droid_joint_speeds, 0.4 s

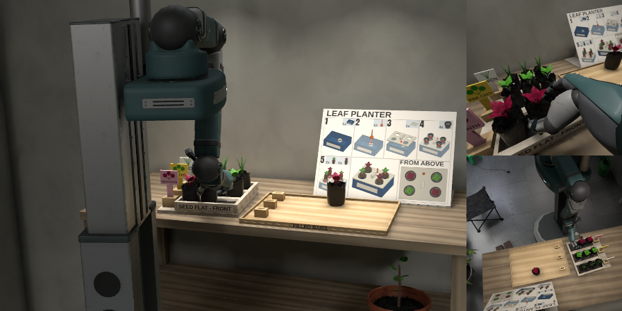R joints -87 89 111 -79 64, 49 454 67, -51 58 -64, 75 66 0, 48, tips 16 12 124, 21 76 125, 4 75 125. Torso joints 865. Base. Camera 363 -1516 634, -12 97 -22, 99 11 -4

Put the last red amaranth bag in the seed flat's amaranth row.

[0.02, -0.16, 0.19, -0.03, -0.01, 0.25, 0.001, -0.018, 0.000, 0.000, 0.031, 0.000, 0.000, 0.029, 0.000, 0.000, 0.000, 0.000, 0.000]
